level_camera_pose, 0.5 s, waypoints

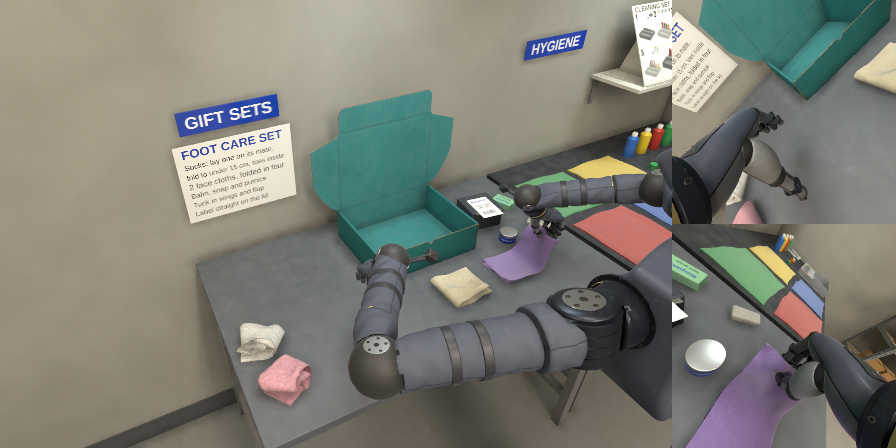R 610 915 1197, 9 100 4, 87 -10 49, 3, tips 16 42 122, 21 61 125, 4 60 124, -12 57 122, -28 59 110. L 84 846 877, 0 100 0, 25 0 -97, 96, tips 15 13 123, 21 -106 124, 4 -106 125, -13 -107 121, -27 -101 104. Base. Camera 1809, -2 58 81, 100 3 0
R653729549509600504587490549003t500500500i500500500m500500500r500500500l500500500 L521711469500600500525500403096t500500500i500500500m500500500r500500500l500500500 B500500500

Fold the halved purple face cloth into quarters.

R648726547513599507587486547000t501511495i499491497m500498499l500501500 Lm500499499l499497498
